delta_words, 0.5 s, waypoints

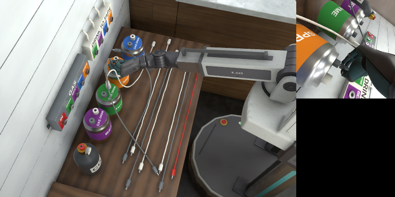R -166 1184 855, -86 15 49, -49 3 -87, 13, tips 12 33 121, 23 61 122, 6 61 123, -8 29 69, -17 31 60. Base. Camera 2155, 0 87 49, 100 0 0

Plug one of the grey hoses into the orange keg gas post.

R left 2 up 15 tipnear 1 open 10t503496500i501505500m500506500r500502508l499501507 B500500500
